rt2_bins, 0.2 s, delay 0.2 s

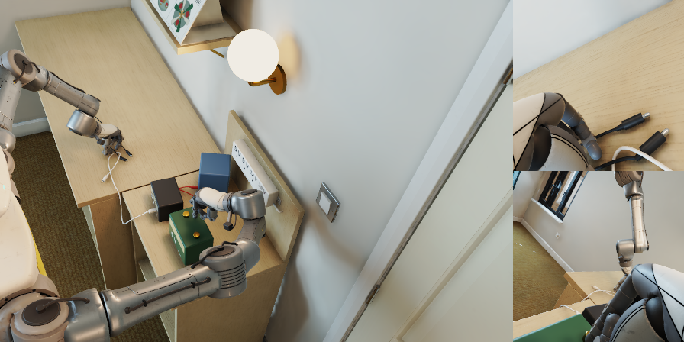R 602 108 919, -23 26 -94, -39 86 33, 0, tips 22 47 87, 19 49 133, 6 47 80, -11 43 71. L 524 641 763, 2 -3 -100, -92 -40 -1, 6, tips 17 -34 122, 19 -66 123, 7 -47 80, -10 -44 71. Base. Camera 124 -706 2153, 45 52 -73, 83 -54 13

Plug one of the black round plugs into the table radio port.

0 128 128 128 128 128 128 255 128 128 128 128 128 128 128 128 128 128 128 128 128 128 128 128 128 128 255 128 125 128 128 131 127 128 128 128 128 128 128 128 128 128
